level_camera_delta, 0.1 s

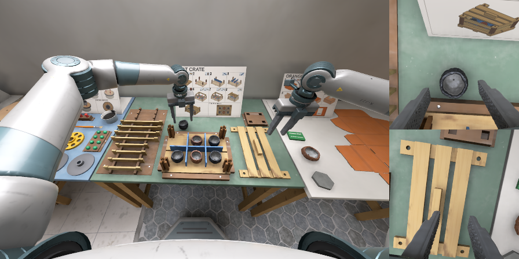R 369 449 377, 0 100 0, 100 0 -3, 50. L -67 520 529, 0 100 0, 98 0 18, 84. Base. Head 0 49. Camera 588, 0 75 66, 100 0 0

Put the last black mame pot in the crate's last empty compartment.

R500500500 L498524504501500500500 B500500500
